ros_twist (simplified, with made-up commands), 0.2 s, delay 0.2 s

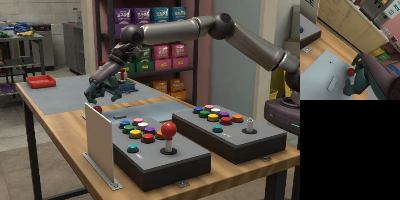R 774 -115 49, 0 0 -100, 99 10 0, 30, tips 16 16 107, 16 79 107, 6 44 74, -10 40 66, -21 39 60. Camera 1038 923 363, -36 -89 -28, -92 38 -1

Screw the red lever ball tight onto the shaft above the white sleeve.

twist: {linear: {x: 0.002, y: -0.002, z: -0.001}, angular: {x: 0.01, y: -0.01, z: -0.03}}
gripper: {position: 0.031}
thumb: {thumb_x: 0.000, thumb_y: 0.000, thumb_z: 0.000}
index: {index_x: 0.000, index_y: 0.000, index_z: 0.000}
middle: {middle_x: 0.000, middle_y: 0.000, middle_z: 0.000}
ring: {ring_x: 0.000, ring_y: 0.000, ring_z: 0.000}
little: {little_x: 0.000, little_y: 0.000, little_z: 0.000}
